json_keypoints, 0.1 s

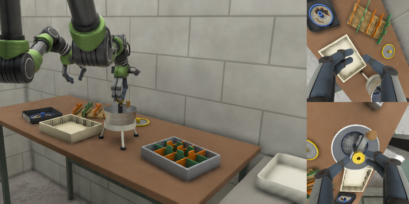R 485 242 203, -11 -8 -99, -79 -59 14, 36, tips 0 -27 145, 12 26 147, -12 26 147. L 390 505 253, 29 25 -92, 92 -36 19, 22, tips 0 20 145, 12 -19 147, -12 -19 147. Base. Camera -125 -812 497, 58 77 -25, 80 -59 3
{"right": {"points": [498.5, 251.5, 321.4, 507.5, 258.5, 198.8, 463.3, 225.4, 206.3], "thumb": [0.0, -26.8, 145.2], "index": [11.5, 26.1, 146.5], "middle": [-11.5, 26.0, 146.6]}, "left": {"points": [355.9, 474.4, 363.4, 409.3, 497.3, 256.4, 370.9, 512.2, 248.6], "thumb": [0.0, 20.2, 145.1], "index": [11.5, -18.9, 146.6], "middle": [-11.5, -18.6, 147.0]}, "base": [0.0, 0.0, 0.000]}

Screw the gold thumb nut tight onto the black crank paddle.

{"right": {"points": [498.5, 251.4, 321.7, 507.2, 258.4, 199.0, 463.3, 224.4, 206.7], "thumb": [0.0, -26.5, 145.2], "index": [11.5, 25.9, 146.5], "middle": [-11.5, 26.1, 146.5]}, "left": {"points": [355.6, 474.3, 363.6, 409.1, 497.2, 256.6, 370.6, 512.2, 248.8], "thumb": [0.0, 20.3, 145.1], "index": [11.5, -19.0, 146.6], "middle": [-11.5, -19.2, 146.9]}, "base": [-0.1, 0.0, 0.000]}
